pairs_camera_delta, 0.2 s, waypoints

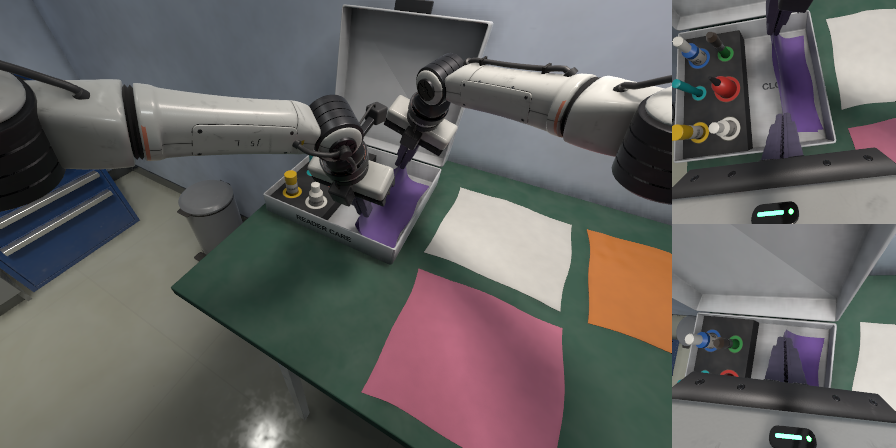R 160 -151 715, -2 29 96, 83 54 -15, 2. L 57 -31 598, 24 33 91, 86 36 -35, 2. Base. Head -5 46. Camera 482, 0 -69 -72

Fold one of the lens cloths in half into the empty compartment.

R: position x=-12 y=+5 z=+15 rotation rx=+1.5 ry=-0.7 rz=+0.7 grip=+1 | L: position x=-13 y=+4 z=+14 rotation rx=+0.1 ry=+0.0 rz=-0.3 grip=+1 | base forward=+0 left=+0 turn_left=+0.0 | head pan=+0.1 tilt=+0.0
